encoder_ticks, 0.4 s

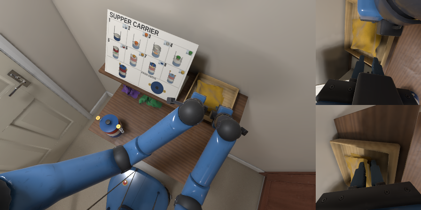R joints -1 21 105 4 -87 -95, 663 -190 363, 63 8 -77, -76 -10 -64, 17. L joints -35 34 98 -19 -98 -64, 622 -79 434, 61 -4 -79, -79 0 -61, 23. Torso joints 841. Base. Camera 293 -51 1037, 36 17 -92, 47 -88 2
2038,2284,3245,2095,1063,962,17,1647,2438,3159,1832,935,1320,23,841,0,0,2048

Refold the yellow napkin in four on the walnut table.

2038,2285,3243,2095,1064,962,8,1647,2438,3159,1832,935,1320,23,841,0,0,2048
